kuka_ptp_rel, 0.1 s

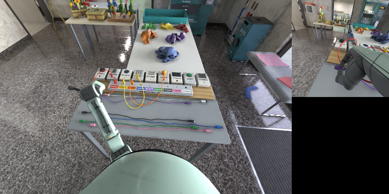R joints -40 24 104 -13 -81 54, 606 421 50, 11 47 -88, 99 -14 4, 0, tips 22 42 128, 25 69 130, 8 54 76, -14 52 68. Torso joints 503. Base. Camera 106 8 678, 63 7 -77, 11 -99 0

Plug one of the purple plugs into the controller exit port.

PTP_REL {A1 0.48, A2 0.51, A3 2.74, A4 -0.91, A5 -3.73, A6 -4.83}
GRIP(0.0)
SET_thumb({thumb_x -0.3, thumb_y 1.9, thumb_z -0.9})
SET_index({index_x 0.1, index_y -1.5, index_z -0.9})
